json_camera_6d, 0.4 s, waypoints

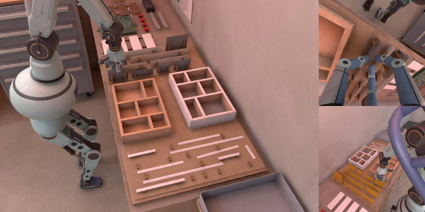R -215 -194 1538, -5 54 84, -26 -82 51, 18, tips 0 -17 146, 14 8 146, -15 8 147. Base. Camera 1079, 0 -70 -72
{"arm": {"position": [-0.215, -0.194, 1.538], "rotation": [-0.964, 0.191, -0.184, -0.260, -0.820, 0.510], "gripper": 0.018, "thumb": [0.000, -0.017, 0.146], "index": [0.014, 0.008, 0.146], "middle": [-0.015, 0.008, 0.147]}, "base": [0.000, 0.000, 0.000]}

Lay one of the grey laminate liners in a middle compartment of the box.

{"arm": {"position": [-0.215, -0.193, 1.540], "rotation": [-0.964, 0.192, -0.183, -0.260, -0.820, 0.510], "gripper": 0.009, "thumb": [0.000, -0.013, 0.146], "index": [0.010, 0.006, 0.146], "middle": [-0.010, 0.006, 0.147]}, "base": [0.000, 0.000, 0.000]}
